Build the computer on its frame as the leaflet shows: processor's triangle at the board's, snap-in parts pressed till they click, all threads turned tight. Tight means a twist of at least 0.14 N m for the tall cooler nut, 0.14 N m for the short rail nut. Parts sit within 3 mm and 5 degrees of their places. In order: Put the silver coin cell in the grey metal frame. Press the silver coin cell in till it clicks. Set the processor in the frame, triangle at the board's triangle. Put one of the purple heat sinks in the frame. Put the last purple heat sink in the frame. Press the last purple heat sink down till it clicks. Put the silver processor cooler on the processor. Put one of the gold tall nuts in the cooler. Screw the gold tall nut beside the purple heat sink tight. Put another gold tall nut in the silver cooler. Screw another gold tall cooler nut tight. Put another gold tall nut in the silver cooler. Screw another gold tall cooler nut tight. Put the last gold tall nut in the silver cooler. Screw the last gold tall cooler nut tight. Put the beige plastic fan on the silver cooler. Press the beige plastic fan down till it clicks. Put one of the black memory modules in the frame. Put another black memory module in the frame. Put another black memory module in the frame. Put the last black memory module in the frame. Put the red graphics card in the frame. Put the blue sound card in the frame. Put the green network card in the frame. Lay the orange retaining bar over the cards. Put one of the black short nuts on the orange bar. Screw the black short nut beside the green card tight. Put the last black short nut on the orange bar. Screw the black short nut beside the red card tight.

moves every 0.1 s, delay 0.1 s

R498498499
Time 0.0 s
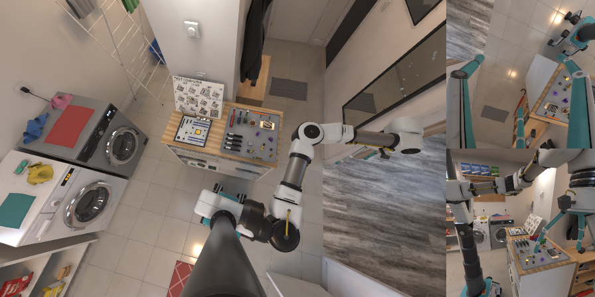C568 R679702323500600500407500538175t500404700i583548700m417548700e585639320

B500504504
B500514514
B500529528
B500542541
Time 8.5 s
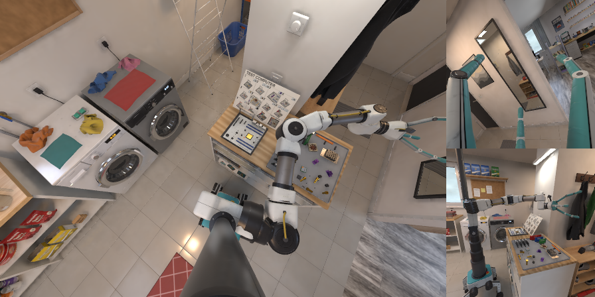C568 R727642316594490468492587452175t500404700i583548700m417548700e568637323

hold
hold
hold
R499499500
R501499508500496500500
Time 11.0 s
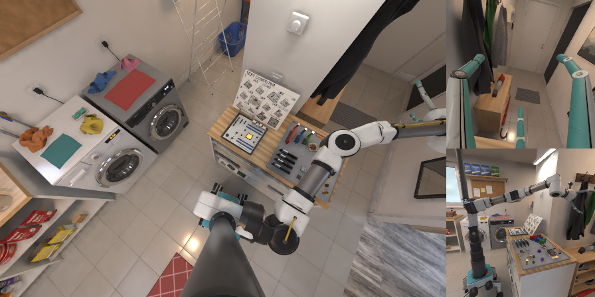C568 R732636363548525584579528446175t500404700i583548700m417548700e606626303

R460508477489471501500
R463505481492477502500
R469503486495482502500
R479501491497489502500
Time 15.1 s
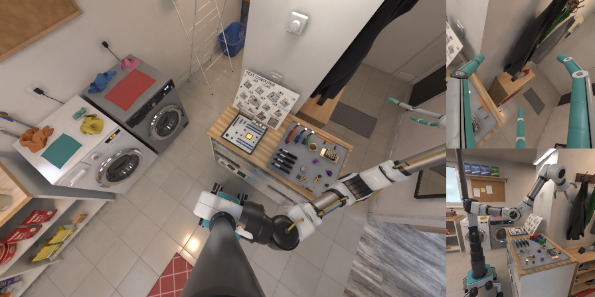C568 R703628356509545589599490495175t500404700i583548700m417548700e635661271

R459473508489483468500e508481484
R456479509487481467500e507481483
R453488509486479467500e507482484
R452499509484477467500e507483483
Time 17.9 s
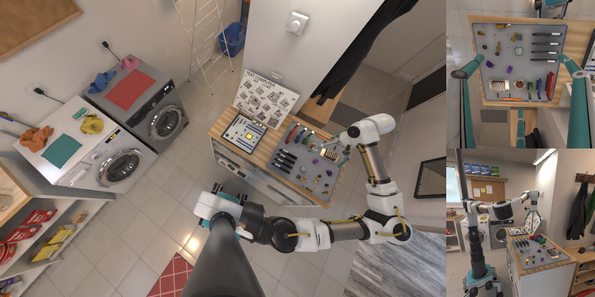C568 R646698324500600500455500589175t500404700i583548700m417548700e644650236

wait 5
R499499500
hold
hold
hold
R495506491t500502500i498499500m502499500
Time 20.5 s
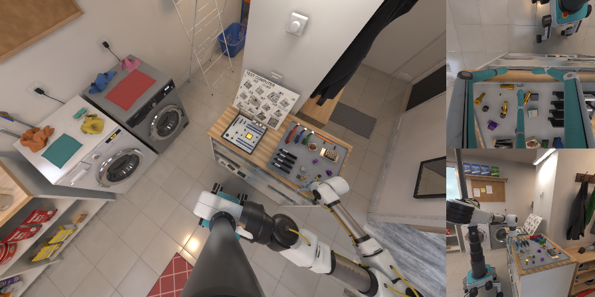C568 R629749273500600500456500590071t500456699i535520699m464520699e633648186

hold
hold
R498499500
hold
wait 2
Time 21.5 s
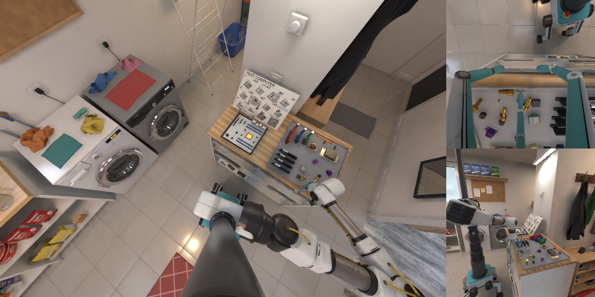C568 R628754273500600500456500590084t500451699i542524700m458524700e634649187

R499506499
hold
hold
R499499500
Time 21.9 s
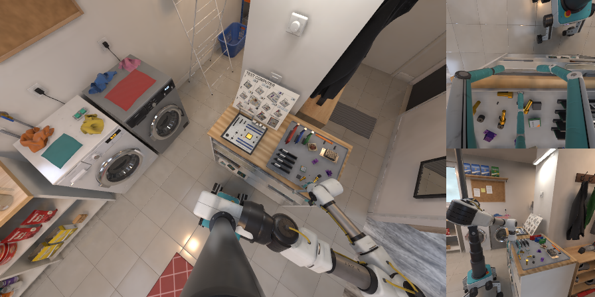C568 R628757273500600500456500590084t500451699i542524700m458524700e634649188

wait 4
R498499500
R498500500
hold
R499501500
hold
hold
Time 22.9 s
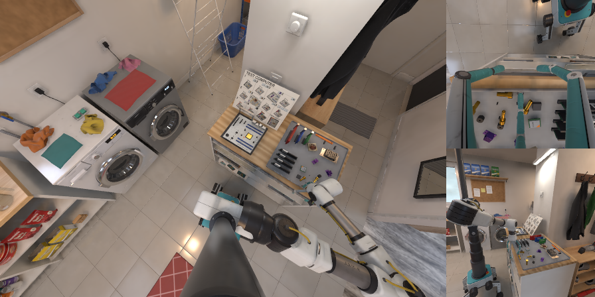C568 R628757273500600500456500590084t500451699i542524700m458524700e634649188

R499500500
R500500501
R500501502
R500500502
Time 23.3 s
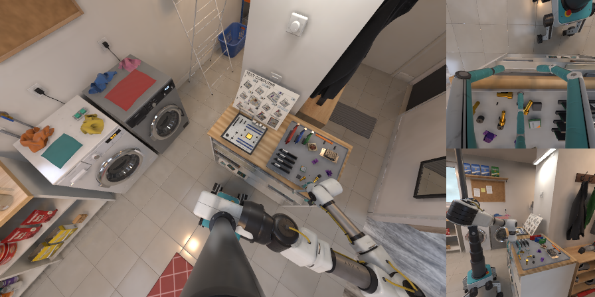C568 R629758273500600500456500590084t500451699i542524700m458524700e635650188

R500500502
R500500502
R500500502
R500501502
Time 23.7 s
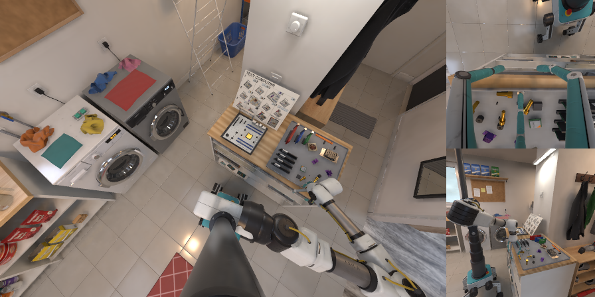C568 R629758274500600500456500590084t500451699i542524700m458524700e635650189

R501500502
R500500501
R500500500
hold
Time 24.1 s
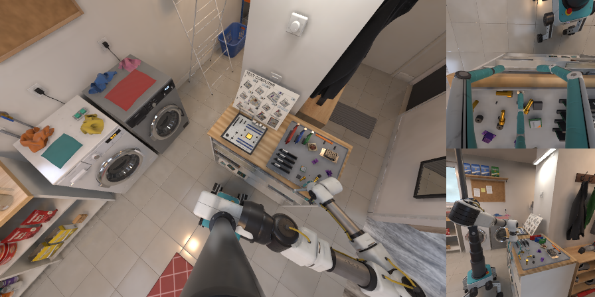C568 R630759274500600500456500590084t500451699i542524700m458524700e635650190

hold
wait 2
R498502500
R498504500
R498504499
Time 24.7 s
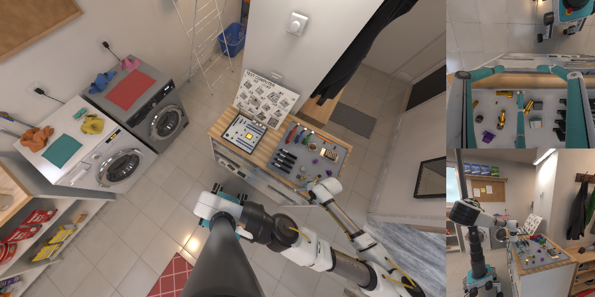C568 R630759274500600500456500590084t500451699i542524700m458524700e635650190

R499502499
hold
hold
hold
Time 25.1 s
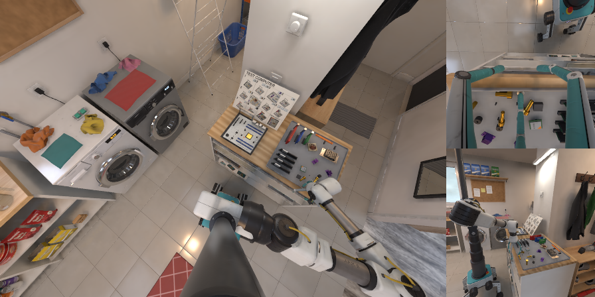C568 R630760275501600501456500590083t500451699i542524700m459524699e636651191

hold
R498500499499500501500
R499500499
R500500500m499501500
R501501501
R502500502
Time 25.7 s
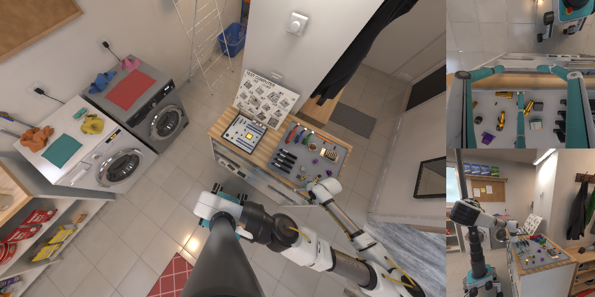C568 R630760275500600500456500590083t500451699i542524700m459524699e636651191

R504500503
R506500503m496501501
R507500502
R507500501
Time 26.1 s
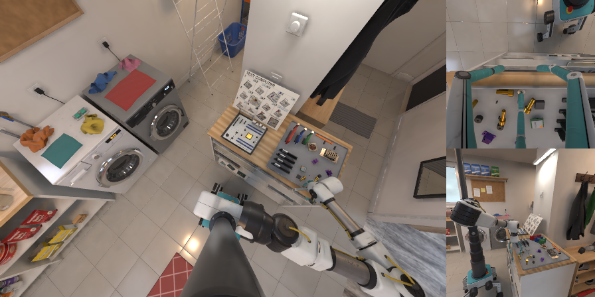C568 R632760276500600500456500590083t500451699i542524700m459524699e636651191

R508500500m496500501
R509500499
R510500498
R510501498
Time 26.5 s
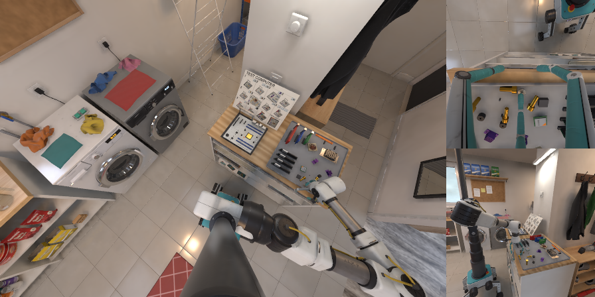C568 R636760276500600500456500590084t500451699i542524700m458525699e636651191

R510500499
R510500499m498499501
R510499500m502499500
R509499500
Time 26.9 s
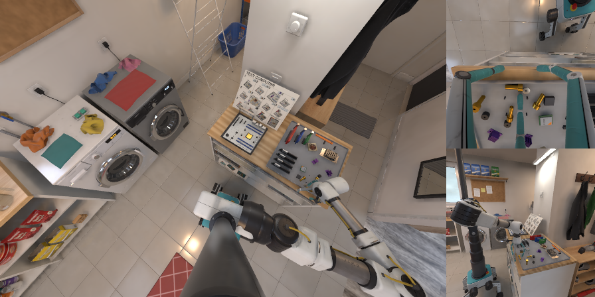C568 R639761275500600500457500590086t500451699i542524700m455525700e636651191

R508499501m502500499
R506500501
R504500500
hold
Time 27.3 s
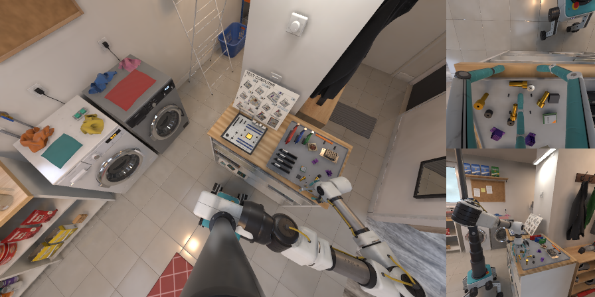C568 R642761276500600500456500590084t500451699i542524700m458524699e636651192

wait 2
Rm499500501
hold
R498499500
R496496500
R493492499m499499500
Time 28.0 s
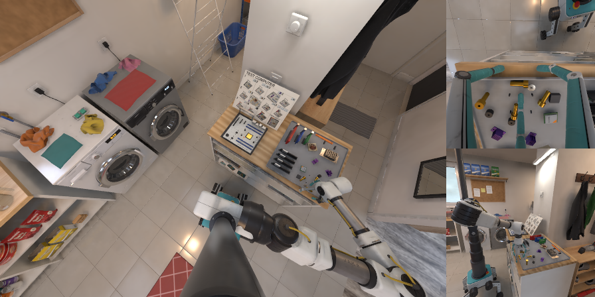C568 R643761276500600500456500590084t500451699i542524700m458525700e636651192

R486491499
R480493498
R475496498m500501500
R473498498
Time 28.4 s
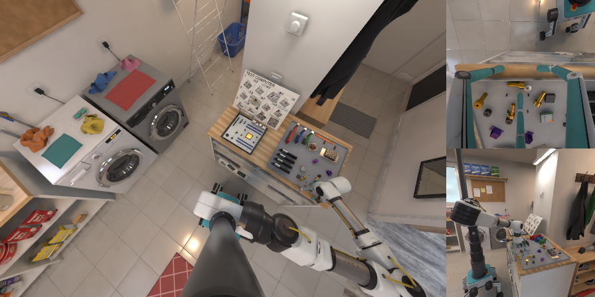C568 R639759276500600500457500590084t500451699i542524700m458524700e636650191

R474500498
R478501498
R485504499
R491505500
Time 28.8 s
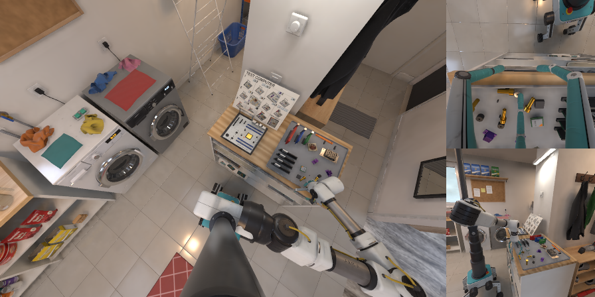C568 R631759275500600500457500590084t500451699i542524700m458524700e636650191

R497505500
R501502500
R505500500
R508499500
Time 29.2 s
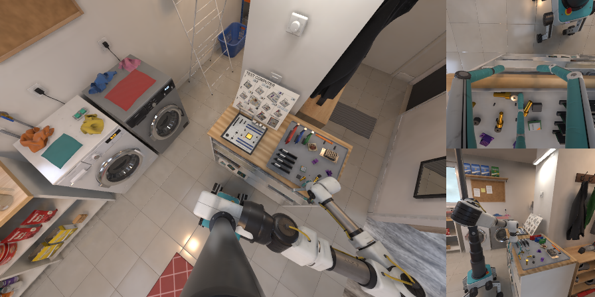C568 R629761275500600500457500590084t500451699i542524700m458524700e636651192

R510499500
R511499500
R512499500m500499500
R512498500
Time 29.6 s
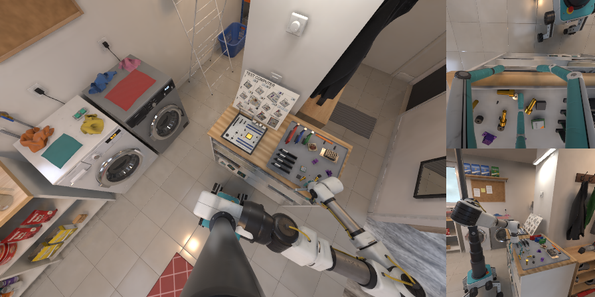C568 R633761275500600500456500590084t500451699i542524700m458525700e636651192

R511498500
R510499500
R506499500
hold
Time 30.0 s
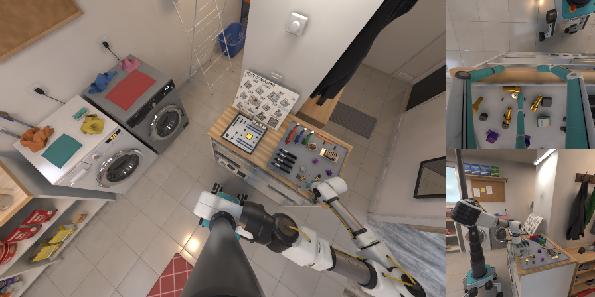C568 R637761275500600500456500590084t500451699i542524700m458524700e636650192

hold
hold
R497498499
R496498497
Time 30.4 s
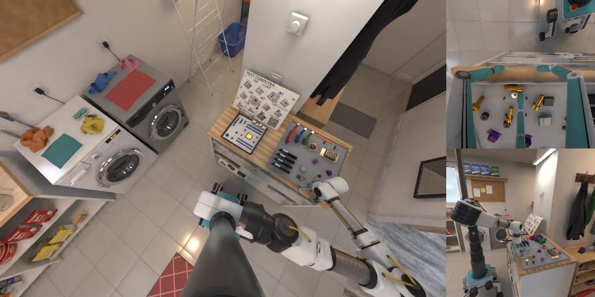C568 R638761275500600500456500590084t500451699i542524700m458524700e636650192

R496498496
R497499495
R500499495
R502499495
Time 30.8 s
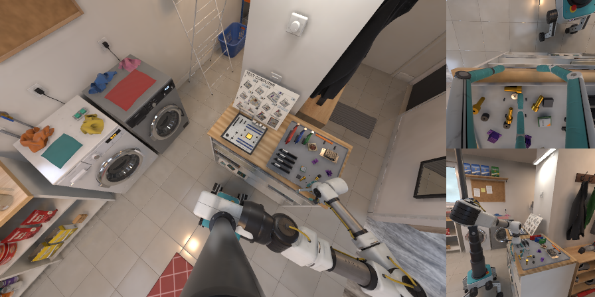C568 R637761274500600500456500590084t500451699i542524700m458524700e636650191

R505499495
R506499495
R506498496
R504498498
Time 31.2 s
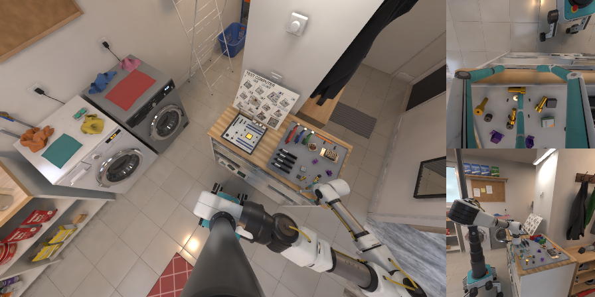C568 R639761273500600500457500590084t500451699i542524700m458524700e635649190

R502494499
R500490500e498501495
R500484500
R499481501
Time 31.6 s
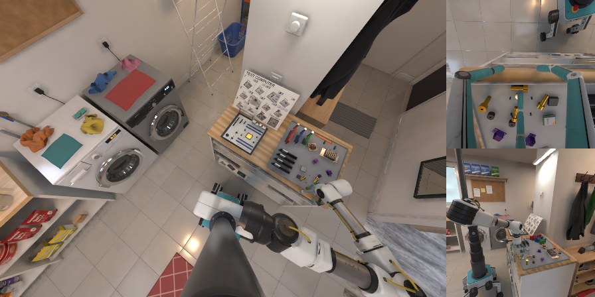C568 R641759272500600500456500590084t500451699i542524700m458524700e635649189

R500485501
R499491501
hold
hold
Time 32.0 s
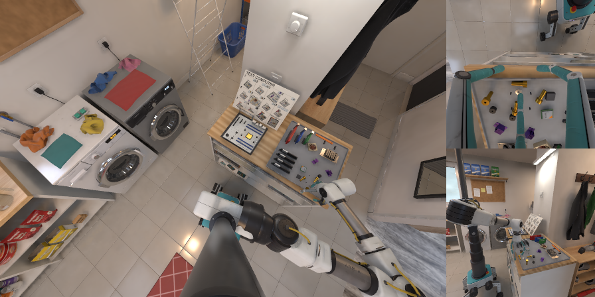C568 R641754273500600500456500590084t500451699i542524700m458524700e634648187

hold
R501501502500490499500t500506500i495497500m505498500
R503503504500479499500t500511486i490494485m510495485
R505505507500465500500t500512480i490494480m511494480
R506506508500456500500t500511472i491495472m509495472
